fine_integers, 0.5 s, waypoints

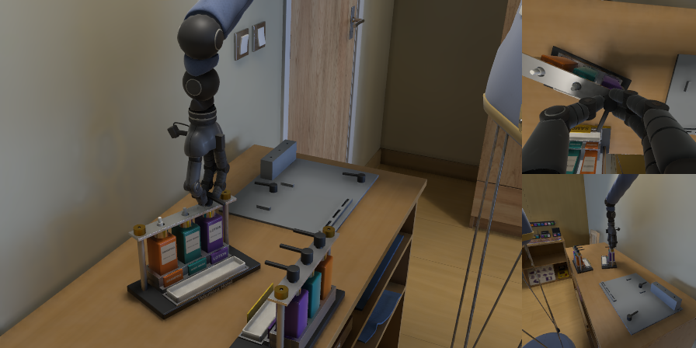R 763 -171 190, -1 -2 -100, -49 -87 2, 8, tips 0 -18 175, 15 9 177, -15 16 177. Base. Camera 705 1090 841, -5 -90 -43, -100 5 1
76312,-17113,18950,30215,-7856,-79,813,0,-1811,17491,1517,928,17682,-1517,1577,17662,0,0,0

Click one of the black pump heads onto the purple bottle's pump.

76166,-17116,17734,30210,-7848,-130,0,0,1029,16032,1517,-1202,16643,-1517,-723,16660,1,-1,-2
